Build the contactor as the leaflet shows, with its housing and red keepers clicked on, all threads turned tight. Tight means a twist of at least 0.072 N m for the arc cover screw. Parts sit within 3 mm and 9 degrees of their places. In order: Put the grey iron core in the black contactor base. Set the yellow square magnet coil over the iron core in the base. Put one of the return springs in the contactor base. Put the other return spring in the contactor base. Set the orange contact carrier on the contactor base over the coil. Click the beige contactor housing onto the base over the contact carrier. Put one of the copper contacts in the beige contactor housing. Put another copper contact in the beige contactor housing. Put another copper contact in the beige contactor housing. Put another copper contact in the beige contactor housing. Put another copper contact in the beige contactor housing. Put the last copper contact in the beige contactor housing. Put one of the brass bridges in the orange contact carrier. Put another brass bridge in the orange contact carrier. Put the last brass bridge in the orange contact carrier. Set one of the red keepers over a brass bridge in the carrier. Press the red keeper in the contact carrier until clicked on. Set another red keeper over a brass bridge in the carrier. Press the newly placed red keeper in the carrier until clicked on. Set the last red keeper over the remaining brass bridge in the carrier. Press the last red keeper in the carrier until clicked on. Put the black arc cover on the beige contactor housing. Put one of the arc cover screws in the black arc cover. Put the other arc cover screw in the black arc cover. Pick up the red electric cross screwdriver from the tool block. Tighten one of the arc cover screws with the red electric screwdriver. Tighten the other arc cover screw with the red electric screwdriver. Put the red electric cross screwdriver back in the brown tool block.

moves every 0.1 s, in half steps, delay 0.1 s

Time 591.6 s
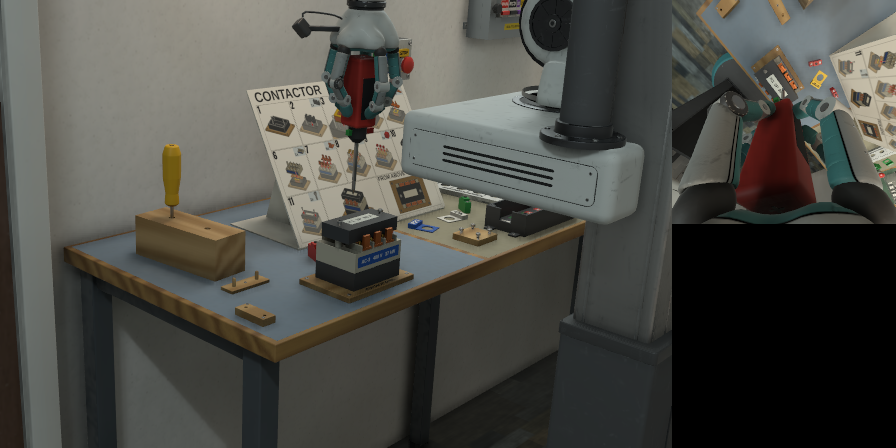C518 R514567605499600500568500574038t500470645i526493646m516523646r487519646l474492646e569437552

R504508502
hold
hold
hold
hold
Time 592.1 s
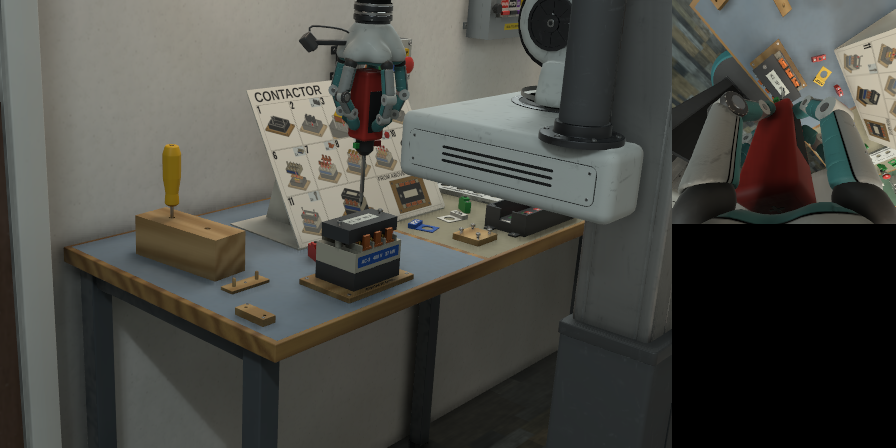C518 R516571606500600500568500573038t500470645i526493646m516523646r487519646l474492646e567438554

hold
Rt500536476i455511462m471461460r523461462
hold
R502500500
hold
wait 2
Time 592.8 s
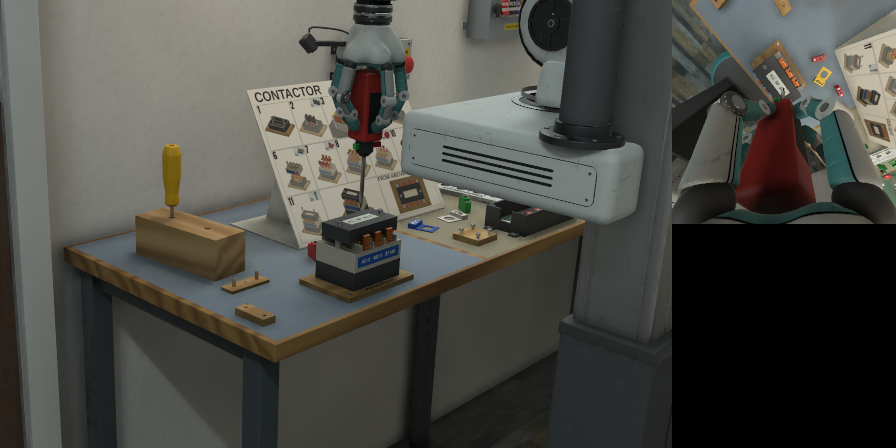C518 R516572606500600500568500573038t500470645i526493646m516523646r487519646l474492646e567438554

R517498512
R533498525500500498500
R537500529
R531500525498500498500
R520504516
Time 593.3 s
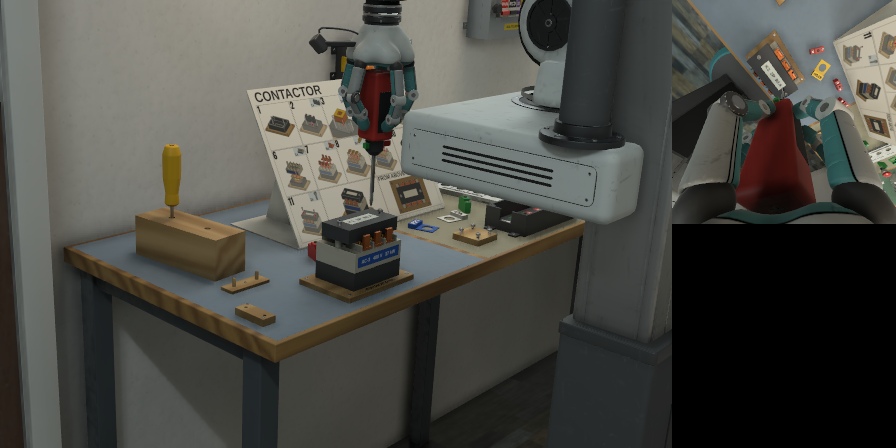C518 R521572610501600500568500573038t500470645i526493646m516523646r487519646l474492646e568438555

R509506507
R502506500i455510463
R502504500
R502502500
hold
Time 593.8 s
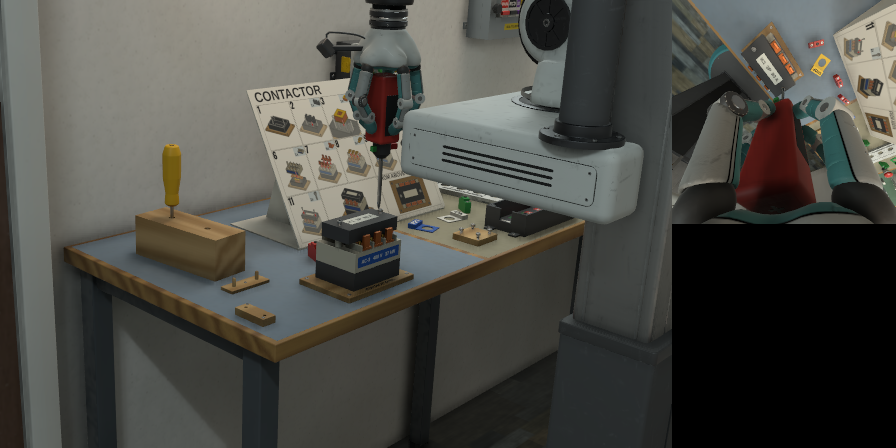C518 R523574612502600499568500573038t500470645i526493646m516523646r487519646l474492646e567438557

hold
hold
R504498498
R506494497m472461461r523462463l547516456
R504498500
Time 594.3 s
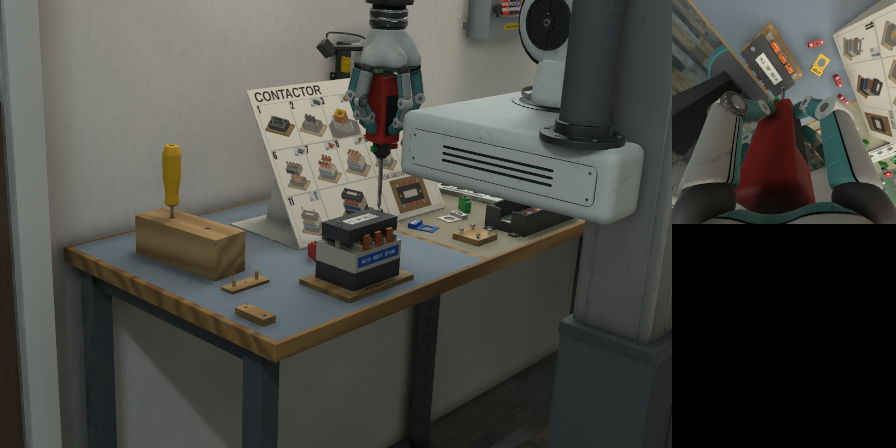C518 R523574612502600499568500573038t500470646i525493646m516523646r487519646l474492646e567438557

R502502500
R502502500
hold
hold
R502502500
R502504500
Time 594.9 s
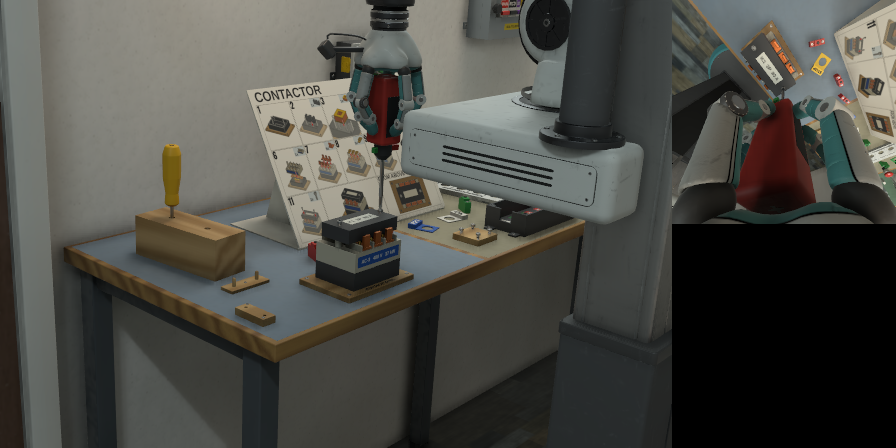C518 R523574612502600499568499573038t500470646i525493646m516523646r487519646l474492646e567438557

R502506500
R502510500
hold
hold
Ri455509463m472462462r522461464
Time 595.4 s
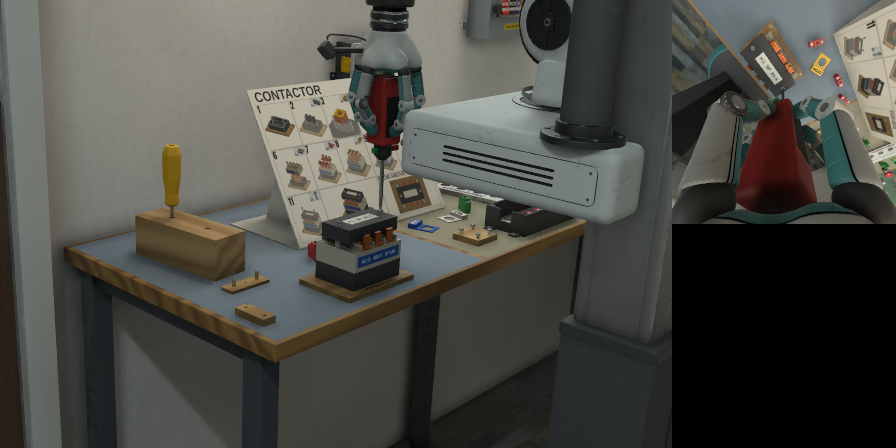C518 R523575612502600499568499573038t500470645i526493646m516523646r487519645l474492646e566438558

R502510498
R502512498
hold
hold
hold
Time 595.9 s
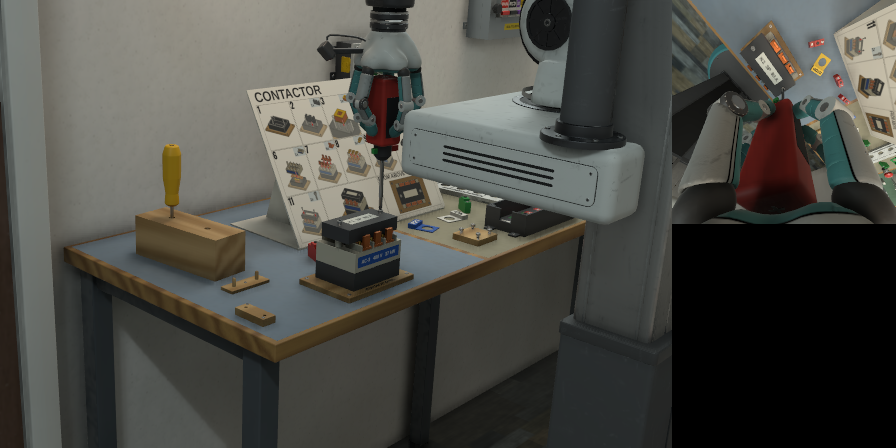C518 R523575612502600499568499573038t500470645i525492646m516523646r487519645l474492646e566438558

hold
hold
R504512500
hold
hold
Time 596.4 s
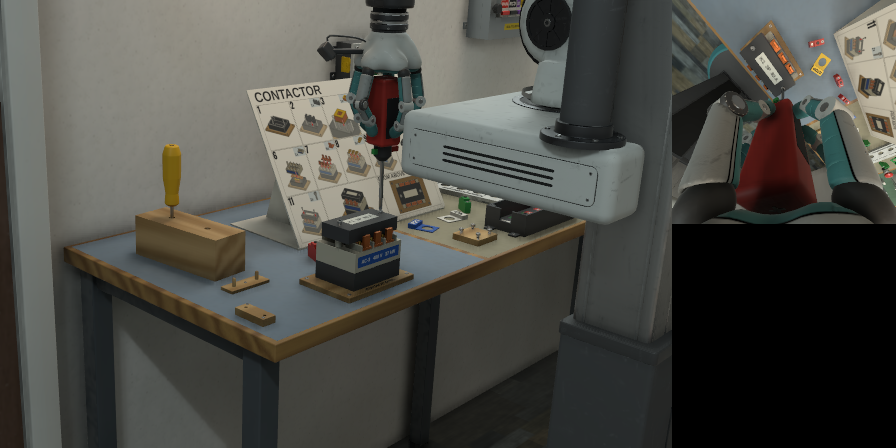C518 R523575612502600499568499573038t500470645i525492646m516523646r487519646l474492646e566439558

hold
hold
hold
hold
R502510498
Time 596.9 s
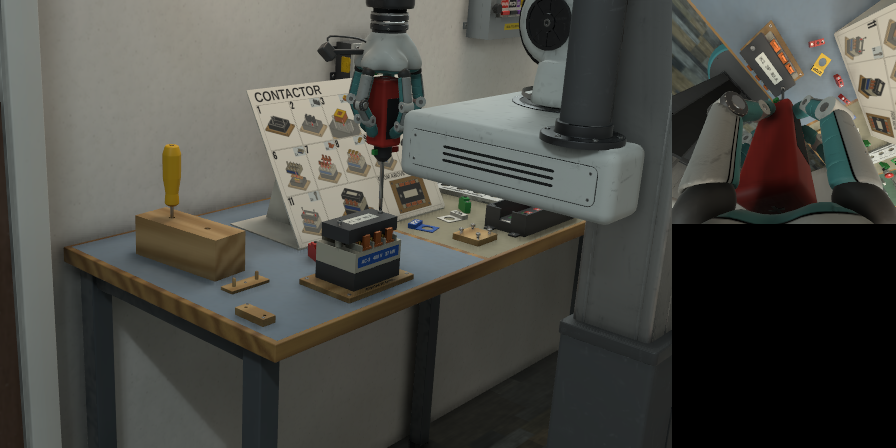C518 R523575612502600499568500573038t500470645i525492646m516523646r487519646l474492646e566439558

hold
Rt499536476i455509464m472462463r521461465l548515456
hold
R502508500500502500500
hold
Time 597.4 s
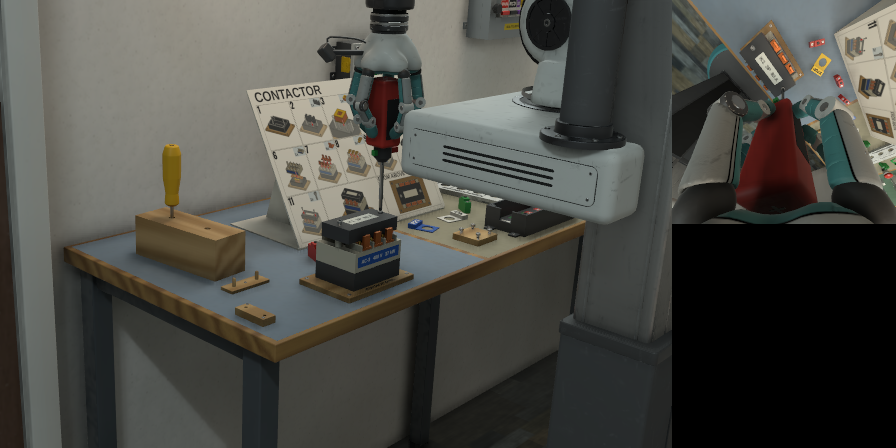C518 R523575612502600499568499574038t500470645i526492646m517522646r487519645l474493646e566439558

hold
R502508498t499536476i456511464m470464463r519460465l548512455
Rt499536476i456513464m468465463r517459465l550511452
Ri456518464m469467465r510457466l549504453
R502500502i455521462m468468465r505455467l548500454
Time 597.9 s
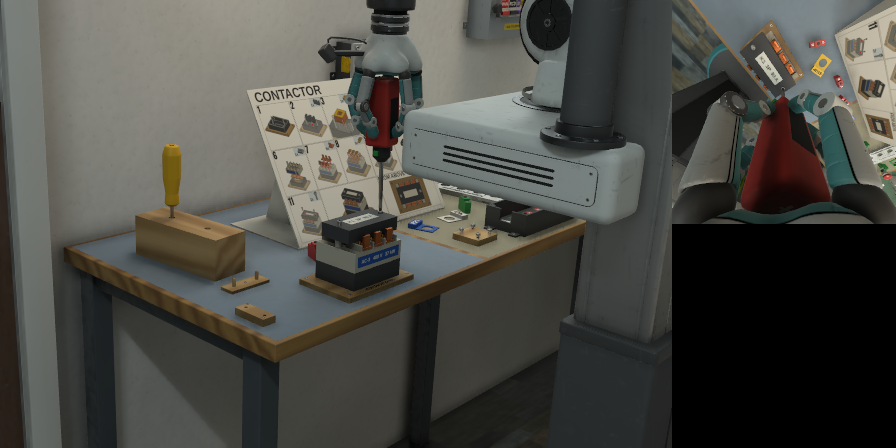C518 R523576612501600499567500574036t500470645i527485646m519518645r498522644l478500644e566439558

R502498502500502498500i455522462r504455467l547499457
R502496502500494498500i455523462m468469466r503455468l546498459
R502498502500488500500i455523462r502454468
R502498502500486500500i455524461r503454467l546498459
R502498500502488500500
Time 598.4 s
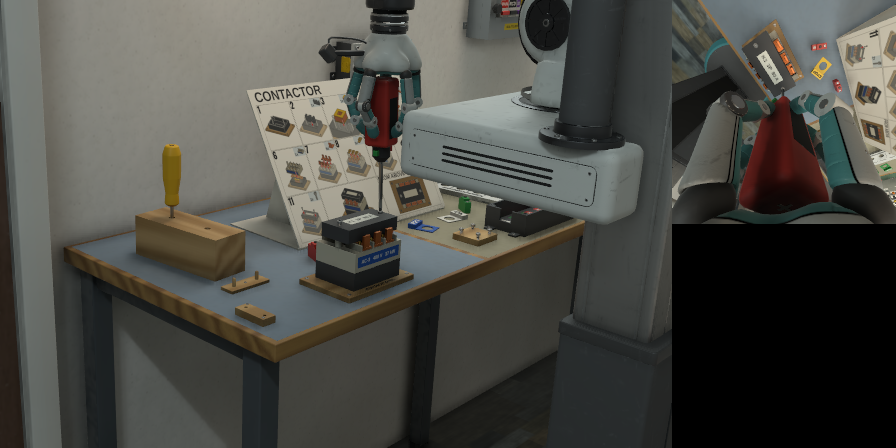C518 R523576612501600499560500580035t500470645i527487646m515519645r496521644l478497645e566439558

R502498500
Ri455523460m476468468
hold
hold
R502498500500490500500
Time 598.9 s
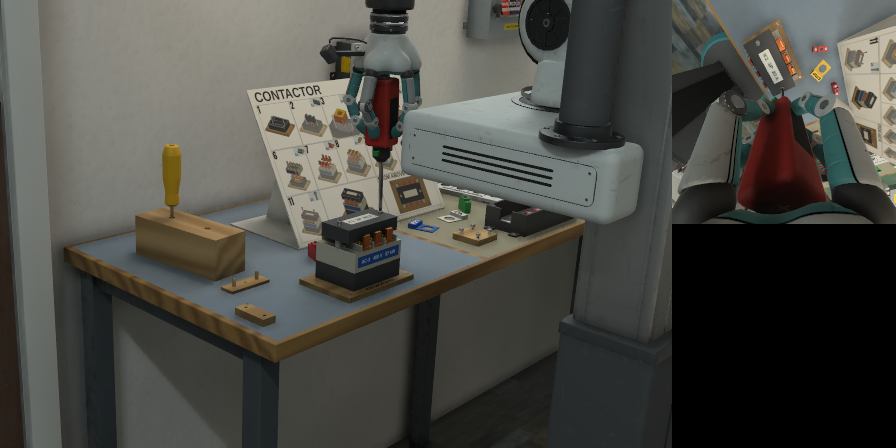C518 R523575612502600500556499583034t500469645i527488646m511520645r493520645l477495645e566439558

R500498502500478500500i455524459m478467468r506456466l548500459
R502498502500484500500
R502498500t500537475m483466469l549504458
hold
Ri456521459m485465470r511458466l549506458
hold
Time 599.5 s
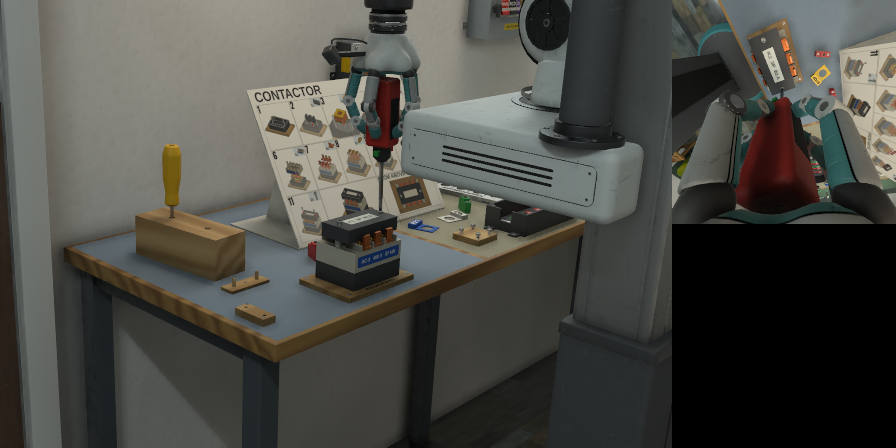C518 R523575612502600499546500589034t500469645i526491646m507520644r489518645l475491646e566439558

R502498500500494500500m486464470
R502498502500488500500
Rm488464471
hold
R502498500502500502500t499538475i456519459m491463471r512459467l550508457
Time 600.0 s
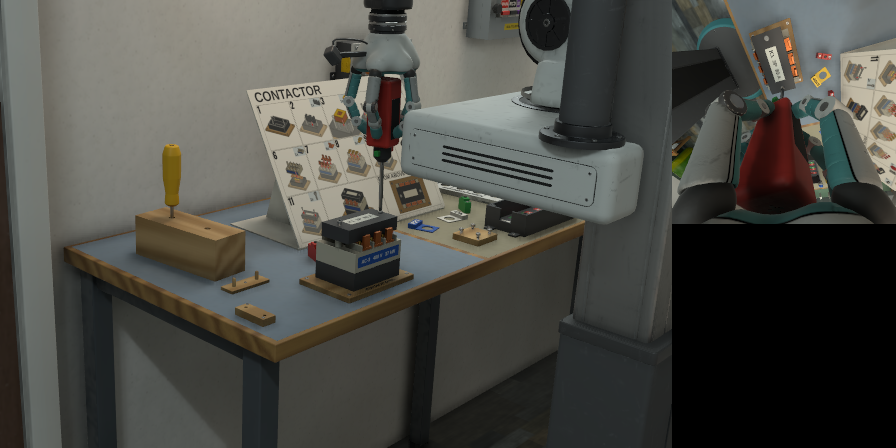C518 R523575612503600499541500591034t500468646i525492645m506521644r487517645l474490646e565439559

hold
Rt499538475m492462472l550509458
hold
R502496502t499538475m493461472
R502492502
Rt499538474i456519458m494461471r512460467l549510457
R502490500t499538474m495460471
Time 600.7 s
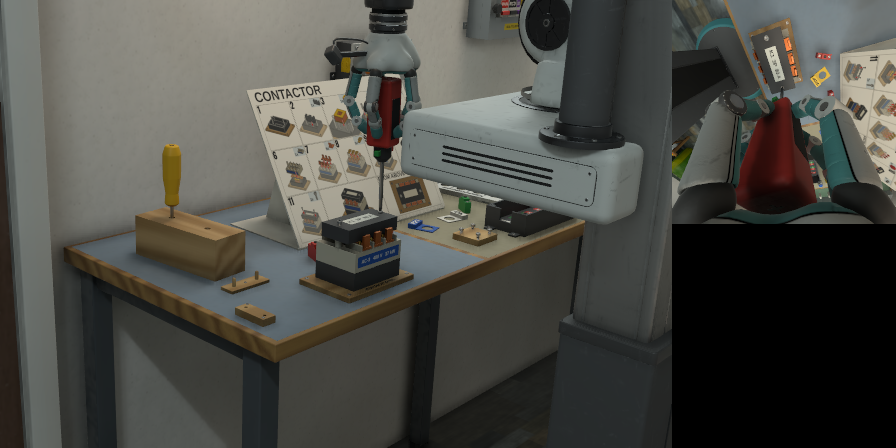C518 R523575612502600500541499591034t500468646i525491645m507520644r487517646l474490646e566439558

hold
Rt499538475m496460472r512460468
Rt499538474m497460471
Rt499538474i455519458
R502494498t499538475m498459472
R493478491t499538475m499459472r511460469
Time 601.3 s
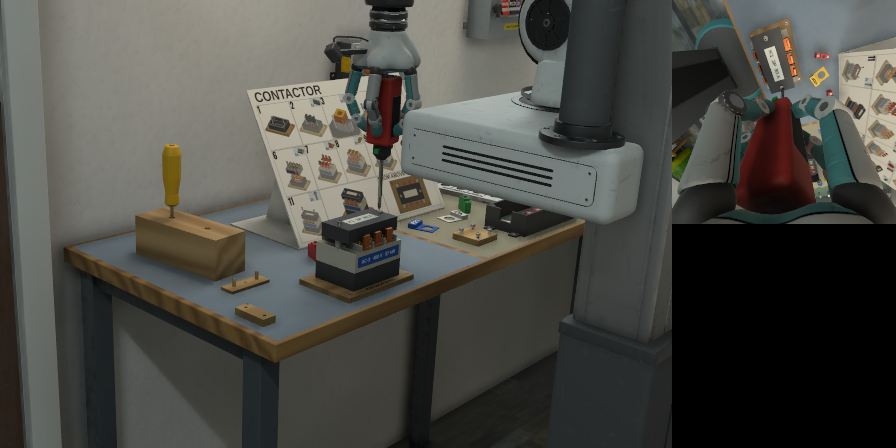C518 R523574612502600500541499591034t500468646i525491645m507520644r487518645l474490646e566438557

R482466478t499538474l549511457
R460478456t498538474
R444498439t498538474
R446506443t498538475
R462504457t498538474
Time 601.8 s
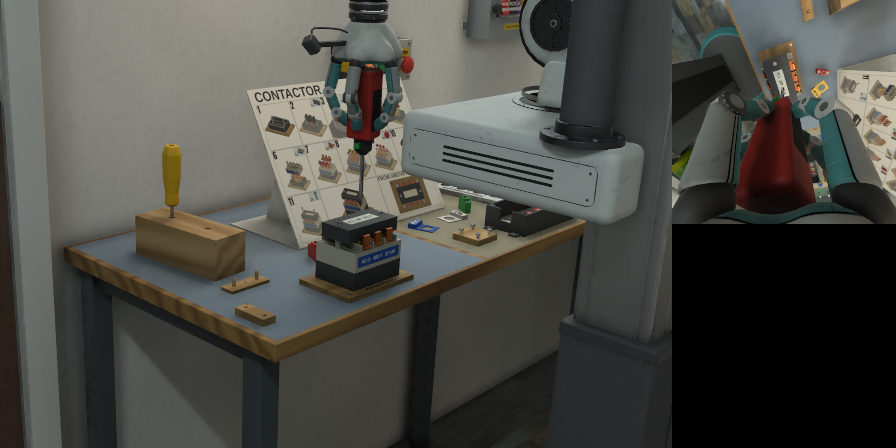C518 R513571602502600501541499591034t500468646i525491645m507520644r487518646l474491646e567438553

R482502478t498538474
Rt498538474
Rt498538474i455518458
Rt498538474r512461469
R502496500t498538474
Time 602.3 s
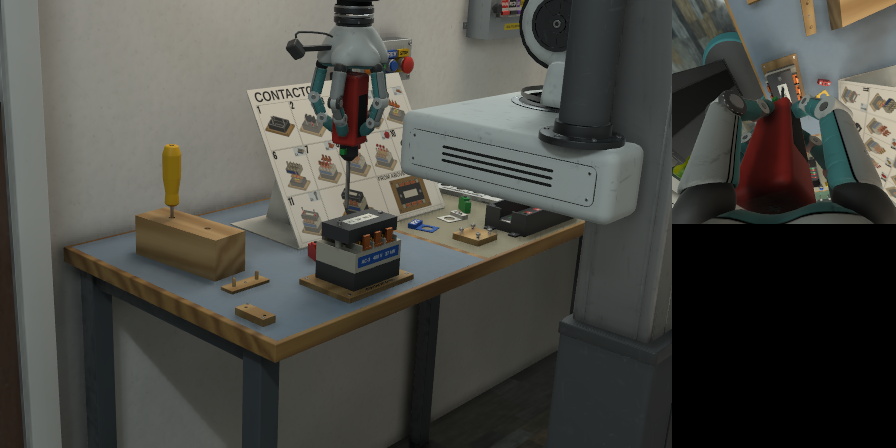C518 R509572598502600500541499591034t500468646i525491645m507520644r487518645l474491646e566438553

Rt498538474
Rt498538474m499459473
Rt498538474
Rt498538474
Rt498538474
R502496498t498538474
R493498487t498538474i455518459
R486500475502500500500t498538474
R488504479t498538474
R495508490t498538474
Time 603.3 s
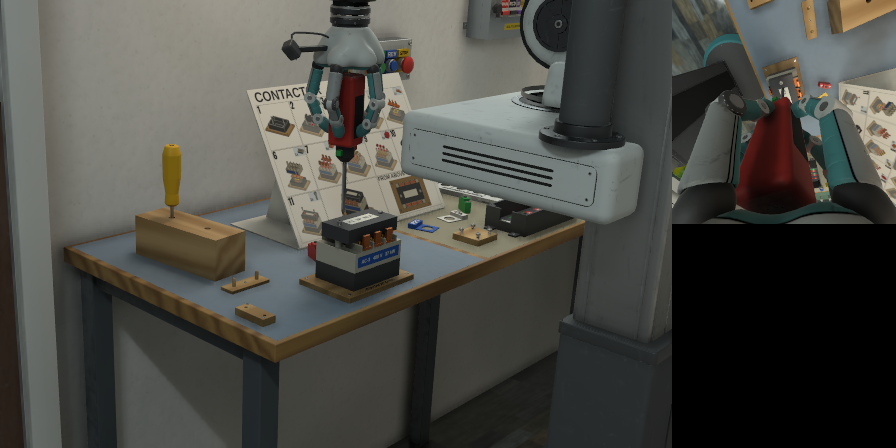C518 R507572595502600501541498591034t500468646i525491645m507520644r488518645l474491646e565438553

R502508498t498538474m499460473
R502506500t498538474
Rt498538474
Rt498538474
Rt498538474m499460474
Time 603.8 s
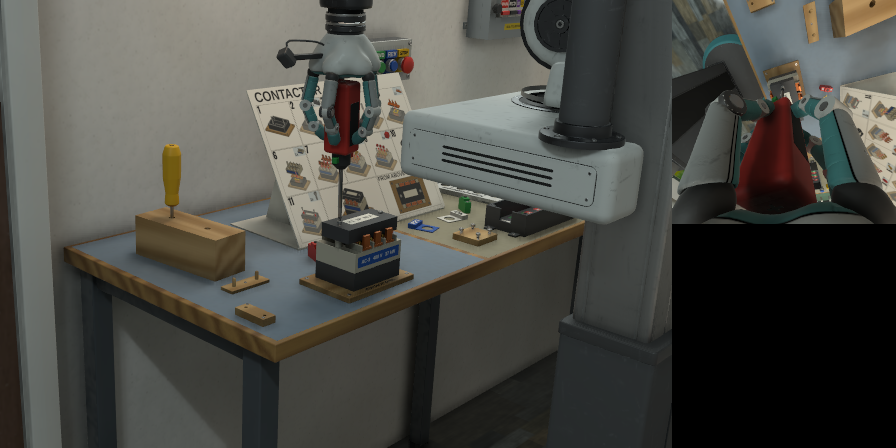C518 R506574594502600501541498591034t500468646i525490646m507520644r488518645l474491646e563438553

Rt498538474
R504498502t498538474
R504500502t498538474
R502504500t498538474
R502506500t498538474
R502508500t498538474i455517459
R504510500t498538474
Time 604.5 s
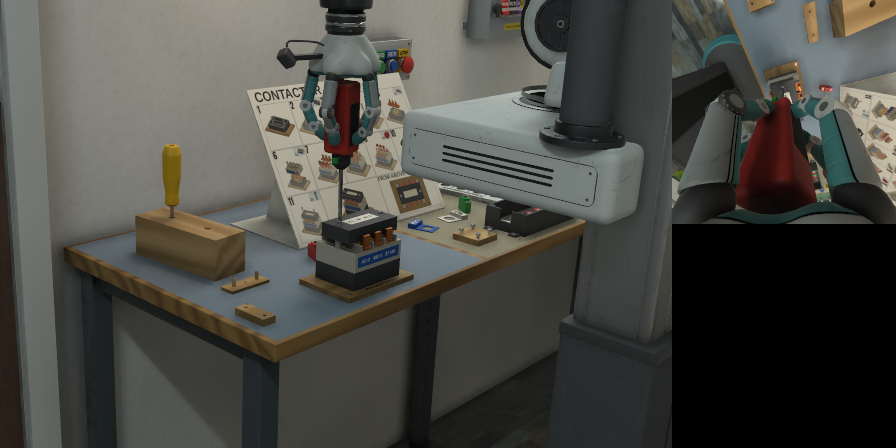C518 R506574594502600501541498591034t500468646i525490645m507520644r488518645l474491646e563438554

Rt498538474
Rt498538474
R502510500t498538474
Rt498538474
Rt498538474
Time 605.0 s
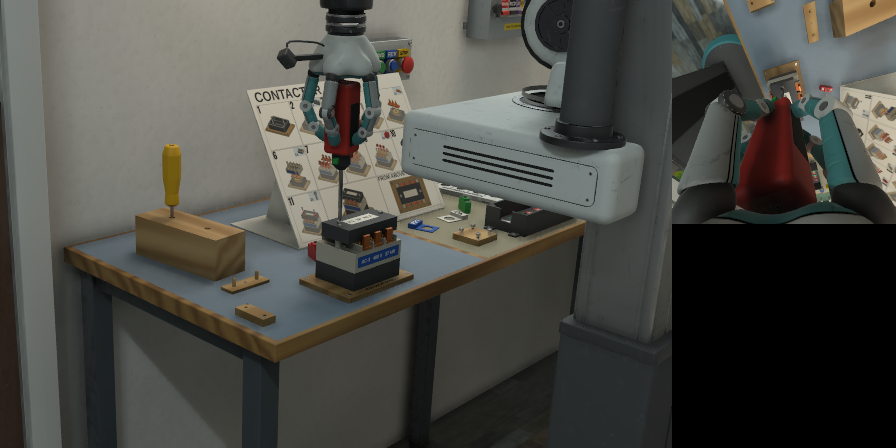C518 R506575594502600501541498591034t500468646i525490645m508520644r488518645l474491646e563438554

R504510500t498538474
Rt498538474
R504510500t498538474
Rt498538474
Rt498538474
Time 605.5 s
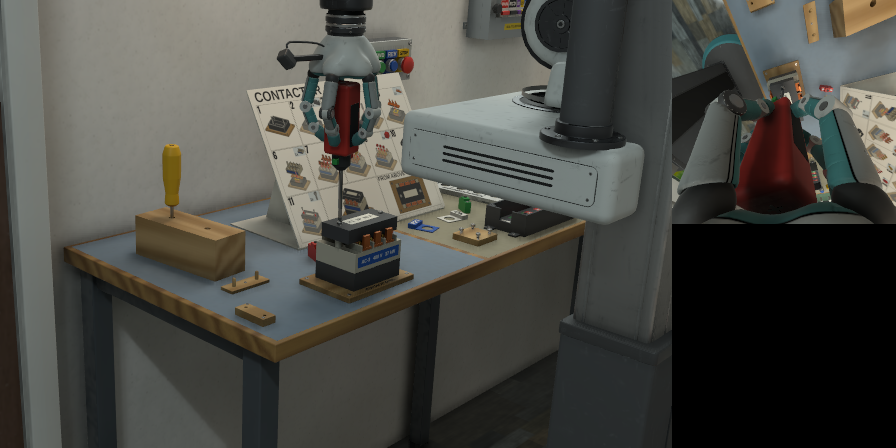C518 R506575594502600501541498591034t500468645i525490645m508520644r488518645l474491646e563438554

R502510500t498538474
Rt498538474
R504510500t498538474
R504510500t498538474
Rt498538474i455517458l549510456
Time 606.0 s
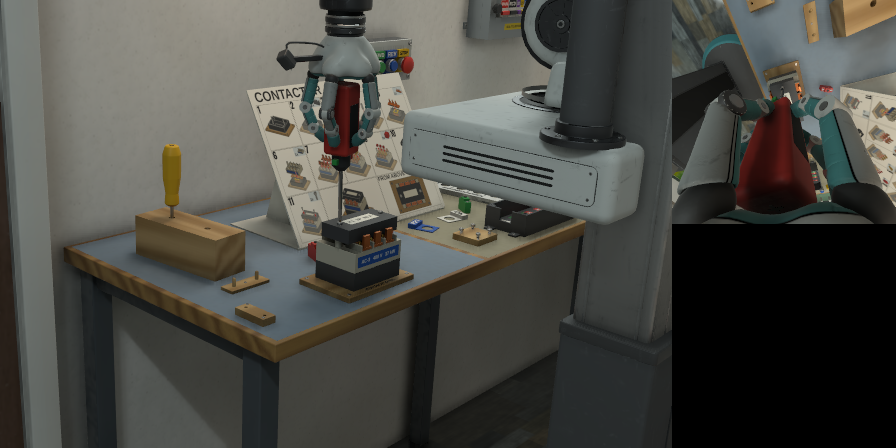C518 R506575594502600501541498591034t500468645i525490645m508520644r488518645l474491646e563438554

Rt498538474
Rt498538474
R502510500t498538475m499461475
Rt498538474
Rt498538474
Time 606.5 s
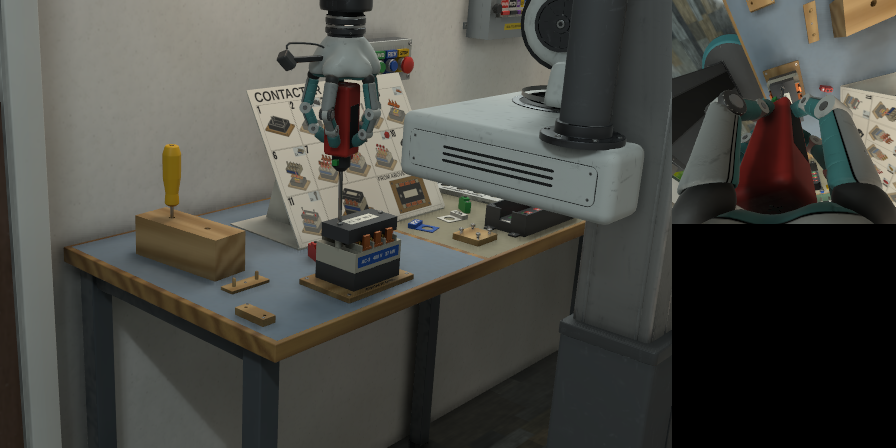C518 R506575594502600501541498591034t500468646i525490645m508520644r488517645l475491646e562439554

Rt498538474
Rt500537476i455517461m480463462r525464460l547517459
hold
Rl547514459
Rt500536477m478463461r520461461l547509460
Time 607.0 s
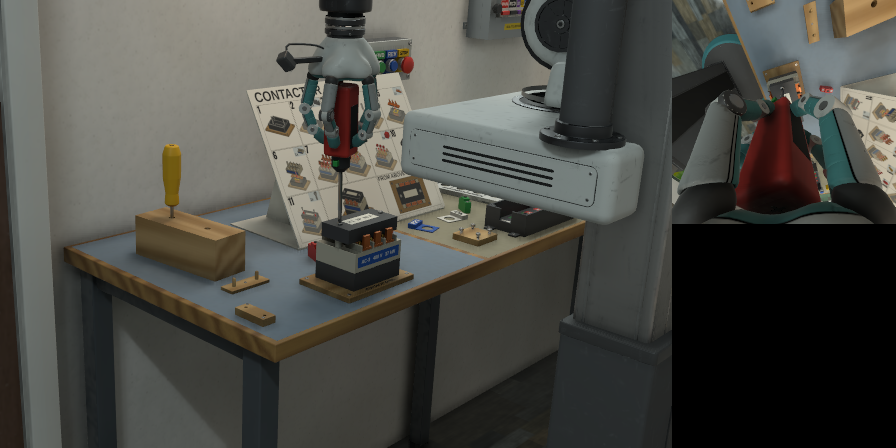C518 R506576594502600501540498591033t500469645i526489646m509520644r492520645l475495645e562439554

Ri455519460r517460462l546506462
hold
Ri455522459m474464460r514459463l545504463
R506506497500504500500
Ri455525459m472465460r511459464l545501464
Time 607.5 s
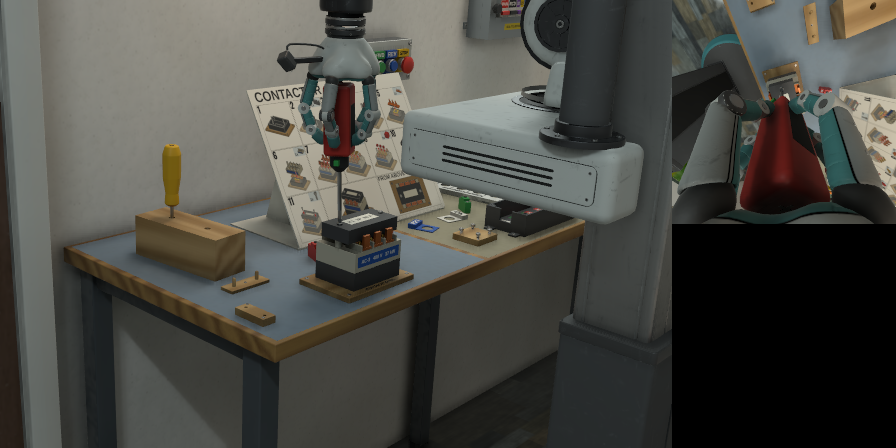C518 R506576594502600501539499592034t500469645i527486646m513518645r497521644l477497644e562439554

hold
Ri455526459m471466460r510458464l545500464
Rt501536477i455526458l546499463
Ri455527458r509457464
Rt501536478l546498464
hold
R504504500t501536477i456528457m471466459r508456463l546497463
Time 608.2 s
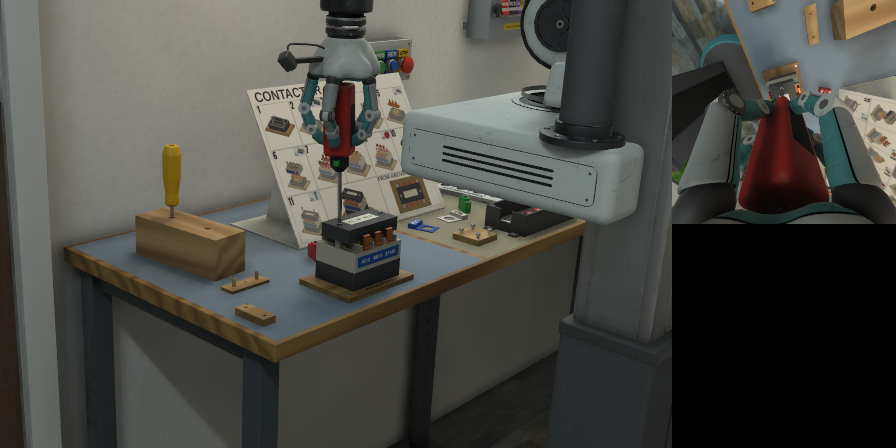C518 R506576594501600501538499592033t500469645i527487646m512519645r496520644l477496644e562439554

R504500500
R502498500500500500500t501536478i455528456r507456464l547496463
R502498500500486500500t501536477i455528455r507456463
R502498500500474500500t501536477i455528455m472466460l547497462
R502500500500468500500t501537477m476466462r509456463
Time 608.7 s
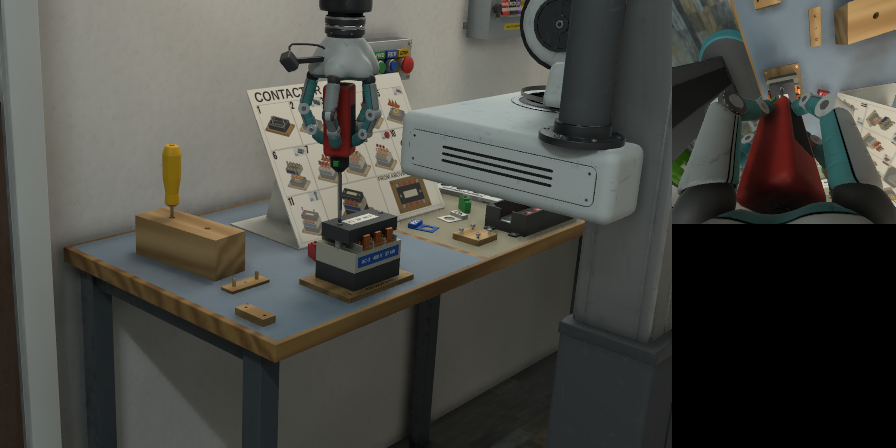C518 R506576594502600501529499596032t500468645i527489646m507519644r493519644l476493645e562439554

R502500498502474500500t501537477i456524457m480466464l549502460
R504498498502490502500t501538476i458515462m484467467r514459463l549507459
R504498500t501538476i460510465m487468469l550510459
Rt501538476i460509465m488467470l550512459
Rt501538476i460508466
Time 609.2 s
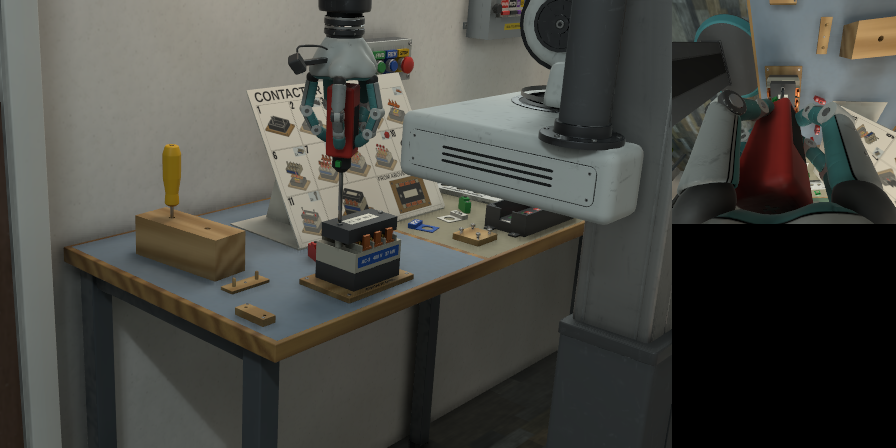C518 R506576594502600501513499599033t500467646i523501643m499519642r486516645l474488646e562439554

R502498502502498502500t501538475i459507465m489467471r517461463l549513458
R502498502502488502500
R502498500500486502500t501538475i459505465m490467472r518461464l549514458
Rt501538476i459504466m491467473r518462464l549516458
hold
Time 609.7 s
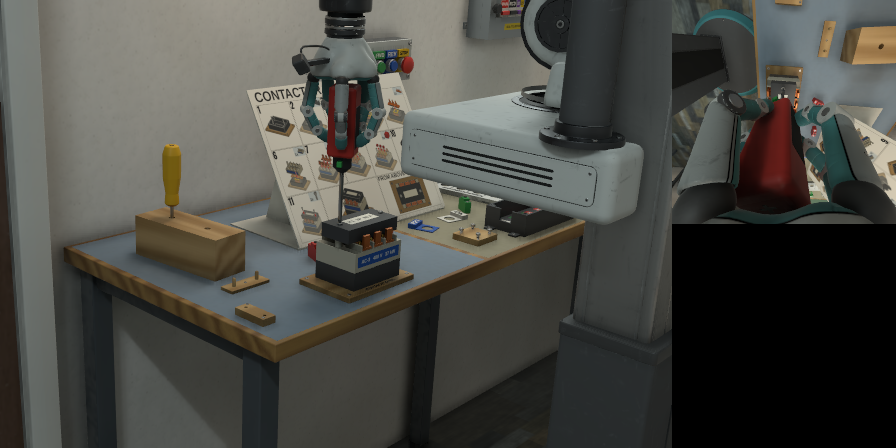C518 R506576594502600501506499600033t500467646i523501643m499519641r486516645l473488646e562439554

Ri458502466m492467474l549517458
hold
Rt501539475i458501466m493467475r519463465l548518458
R502494502i457500465m494467475l548518457
R504492502
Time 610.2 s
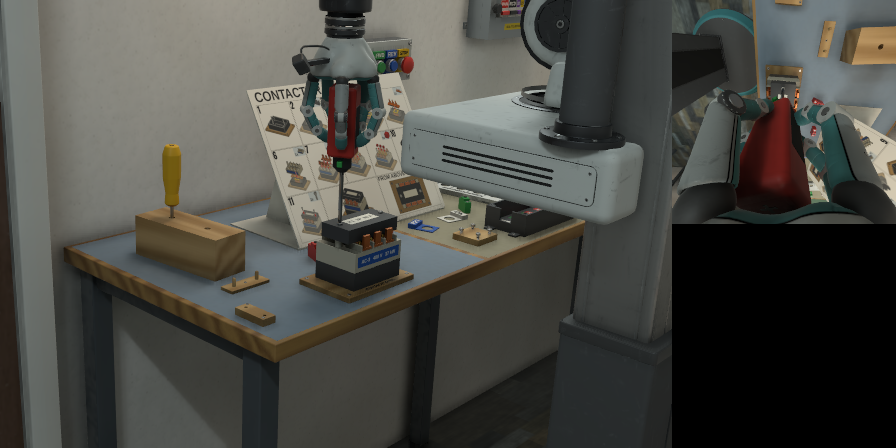C518 R506576594502600501506499600033t500467646i523500643m500519642r486516645l473489646e562439554

R504492500i457499465m494467475l548519457
R502492500i456498465m495467476
hold
Ri456497465m496467477r519463466l548520457
R504498500i455496464r519464466l548520456
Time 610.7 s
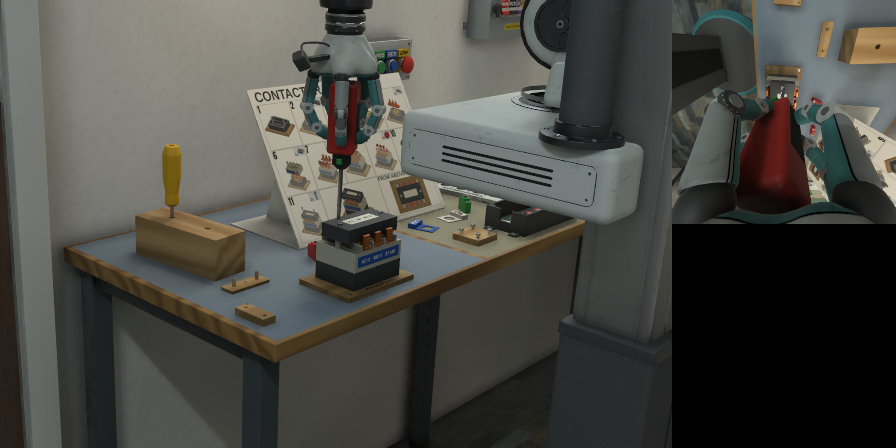C518 R506574594501600501506499600032t500467646i523499644m500519642r487516645l473490646e563438553

hold
Ri455496463m496468477l548520455
R502494502t500539474i454495463l548520454
R494478505500502500500m496468478l549520453
R481462510500504500500
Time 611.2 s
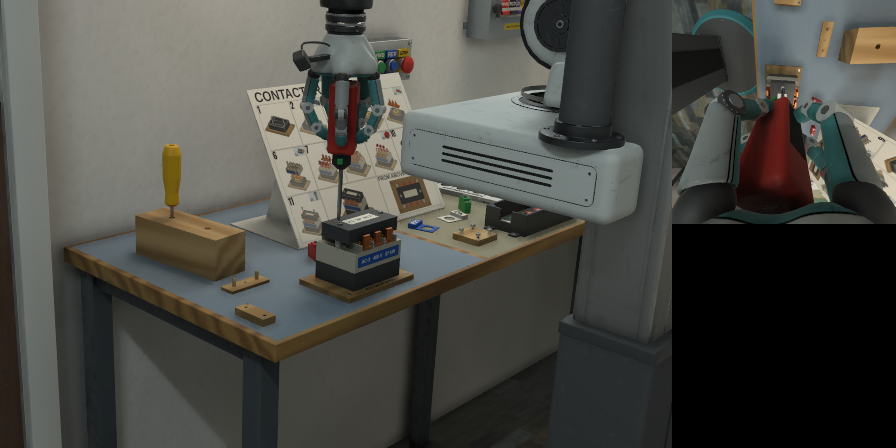C518 R506574594501600501507499600032t500467646i524497644m503518643r489517645l474492646e564438553

R452478521500510500500
R421506534498518500500
R402524542498520500500
R400526542498520500500m495468478r515463467l548518453
R402524542498522502500
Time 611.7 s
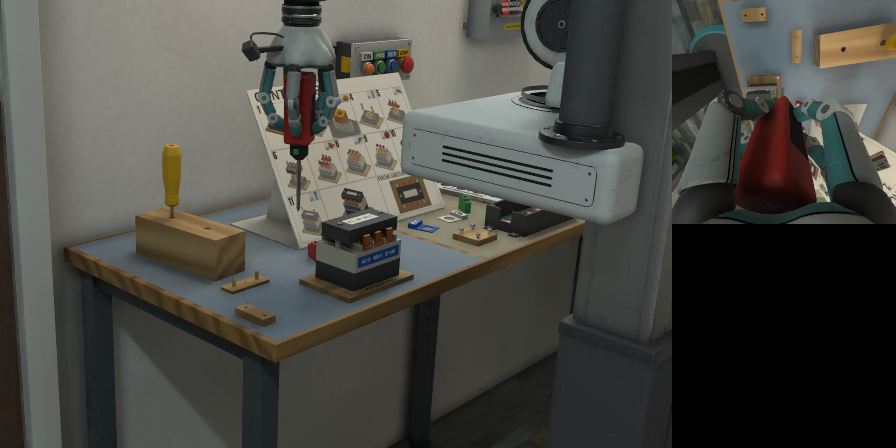C518 R487574601502600500520499598032t500467646i525496645m504518643r490518645l475493646e552442560

R404522541498522502500
R406522541500520502500
R407522539500520502500
R425516531498516502500i452498462m495468478r513462467l548518452
R446510523498512502500
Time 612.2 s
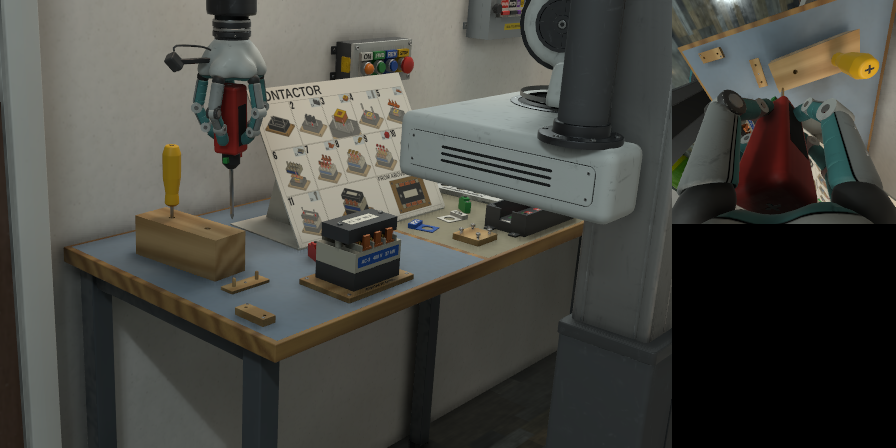C518 R460581612502600498538501592032t500467646i525496645m505518643r490518644l475493646e531455571

R473504513
R492498505
hold
Rm496468479r512462468l548517453
hold
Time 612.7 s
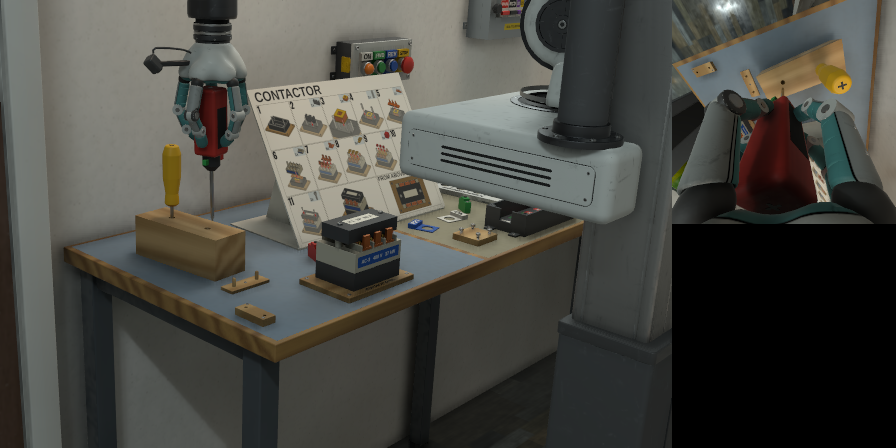C518 R455582614501600498542501591032t500467646i525496645m505518643r490518644l475493646e526460574

R504496500500502500500
hold
hold
hold
R498500498i453499463m497468480
R491504495
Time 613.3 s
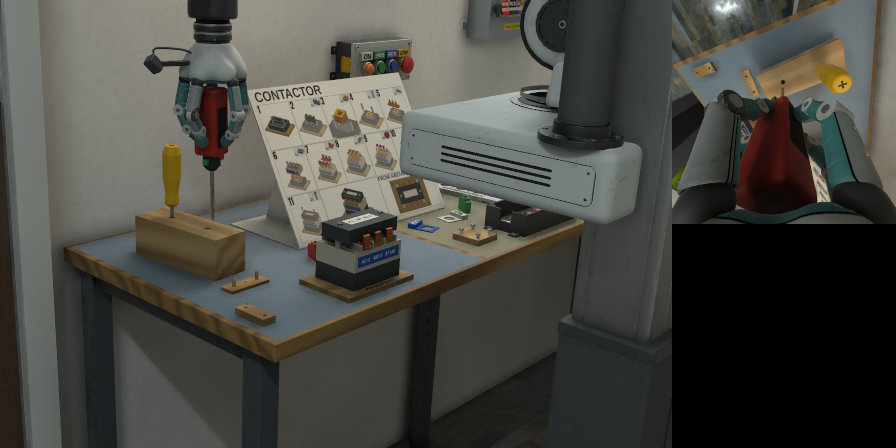C518 R455582614501600498543501590032t500467646i525496645m505518643r490518645l475493646e526460574

R491508493
R493508495
R498508498t500540473r511461468l548517452
R502506500
hold
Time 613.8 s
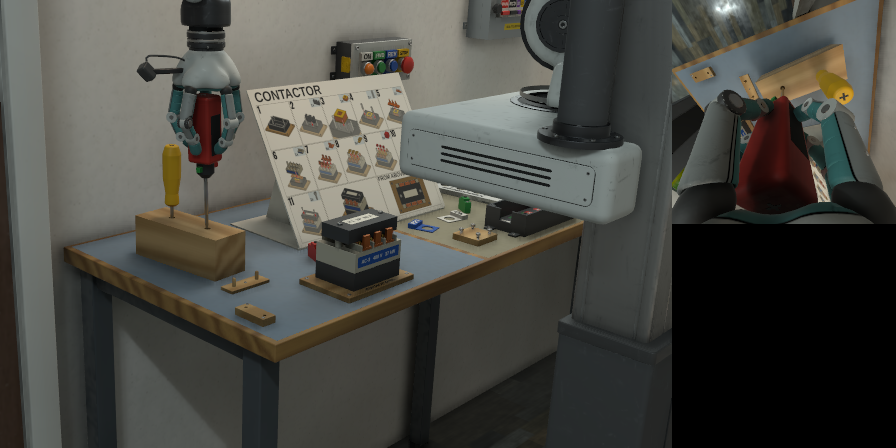C518 R452585613502600498543501590032t500467646i525496645m505518643r490518645l475493646e523462574

hold
R502496500498500498500m498468481r510461469l548517453
hold
R502496500500500500500
R504496500
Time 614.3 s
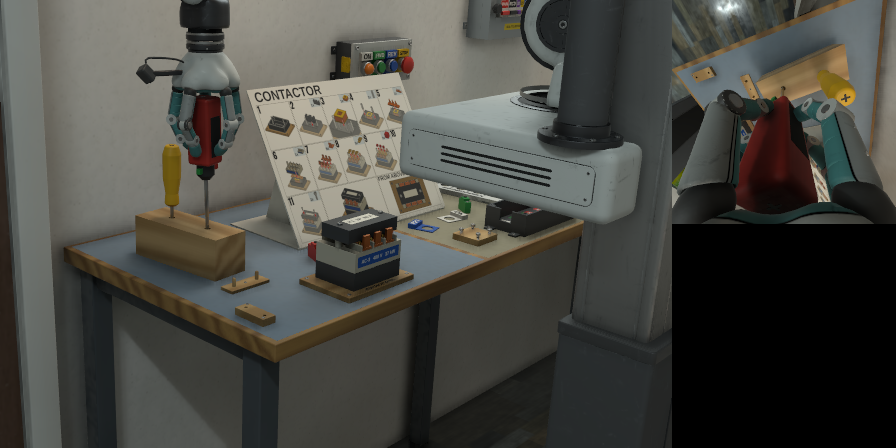C518 R452586613502600497543502590032t500467646i525496645m505518643r490518645l475493646e523462575

hold
hold
hold
R502516500
R504536500
R504546500m499468481l548517452
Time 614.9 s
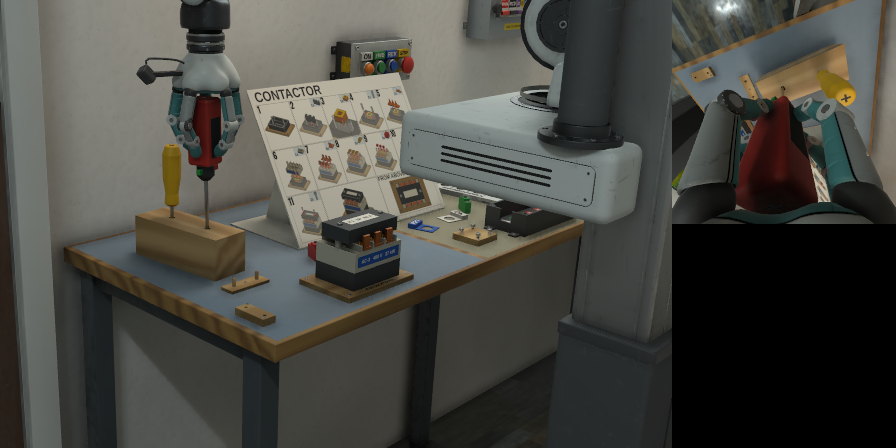C518 R453587613502600497543501590032t500467646i525496645m505518643r490518645l475493646e522463575

R502544500
R502542500
R502536500
R502520500
hold
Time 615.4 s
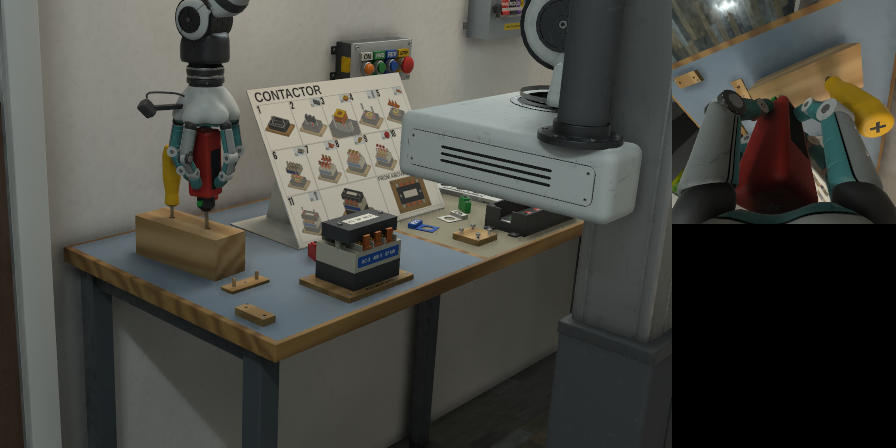C518 R453600613503600498543501590032t500467646i525496645m505518643r490518645l475493646e518469577

R502498500
hold
Rt500532482i458502471m498475486r510468477l541514467
R502498500t500512496i485501494m498492497r504489495l516506492
Rt500499500i499500500m500500501r500500501l501500500
Ri500499500m501500500r499500500l500501500
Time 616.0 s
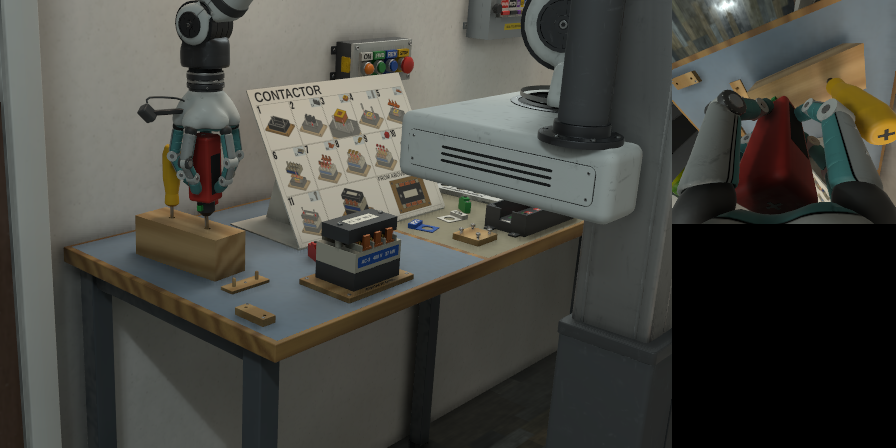C518 R453601613502600498543501590034t500466646i526497645m505519644r490518645l474492646e517469578

Rt500500499m501500499r499500499l500500499
Rt500500499i500499499r499500499
Rt500498499i502498499m502501499r498501499l499500499
Rt500494500i508495500m509507501r493507500l493498500
Rt500492500i510492501m515513502r488512501l489496500
Rt500495500i507494501m514510502l492497500
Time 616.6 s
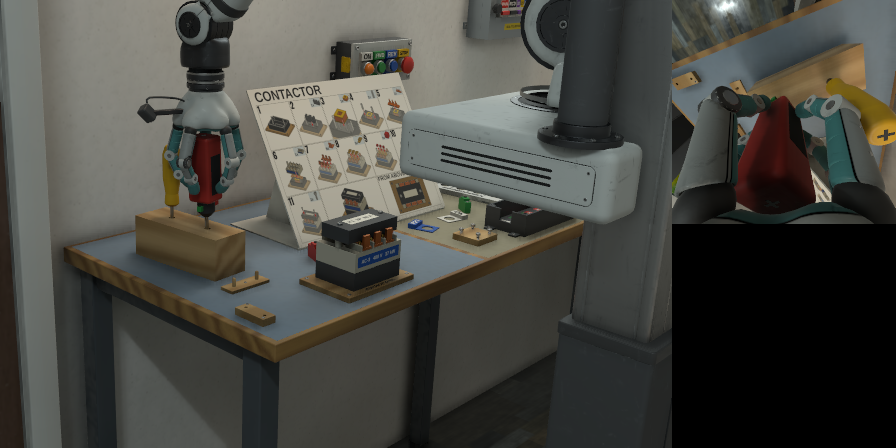C518 R452601613502600497543501590046t500460646i532493645m511524644r485523645l468490646e517470578

Rt500499501m509505502r494506501l496498500
Rt500502501i501499501
Rt500503501
Rt500503500m501500500l501500500
R504494500
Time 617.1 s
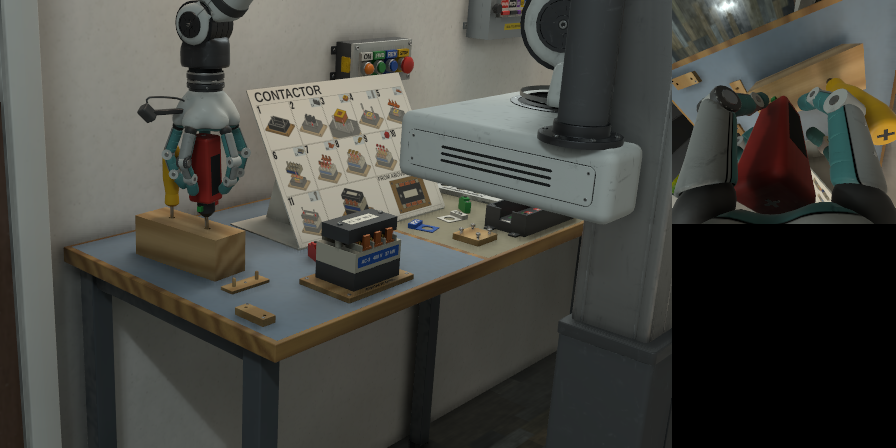C518 R453601613502600497543501590063t500459647i537488647m522531647r477531646l462488646e517469578

R504470500
R502442500t500501500
R504414500
R506402497
R519408486
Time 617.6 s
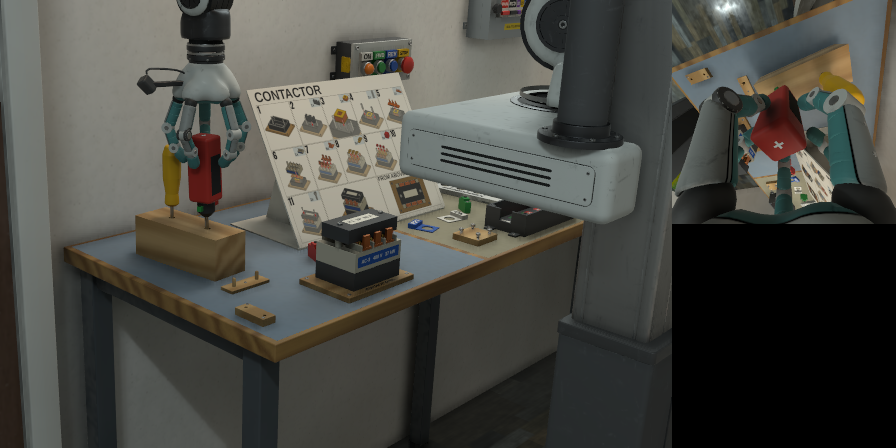C518 R453587613502600498543501590062t500461647i537488647m523531646r477531646l463488646e522464575

R535428470
R553458451
R566484437
R563496444
R548498459
